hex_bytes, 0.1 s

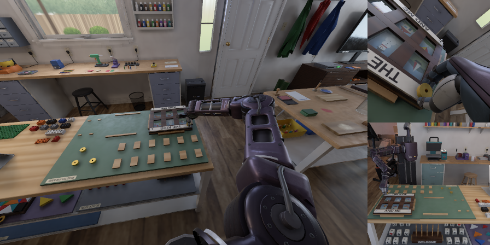R 30 503 572, 0 100 0, -7 0 100, 20, tips 11 22 104, 20 55 105, 5 55 105, -9 36 47, -18 35 43. Base. Camera 563, 0 65 76, 100 0 0

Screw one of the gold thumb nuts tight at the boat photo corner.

8008008008117E7A20EED800800800800800800800800800800800800800800800800800800
